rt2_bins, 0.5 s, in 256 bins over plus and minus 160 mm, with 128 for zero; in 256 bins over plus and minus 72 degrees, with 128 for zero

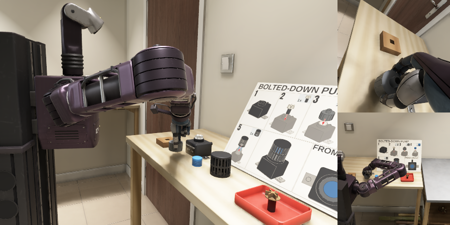R 386 -43 900, 0 -1 -100, 26 96 -1, 39, tips 13 14 104, 20 67 105, 6 66 105, -8 33 50, -18 33 45. Base. Camera 223 -784 1128, 17 97 -16, 98 -17 3

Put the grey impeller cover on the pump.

0 182 145 168 128 129 188 177 128 128 128 128 129 128 128 128 128 128 129 127 128 129 127 128 128 128
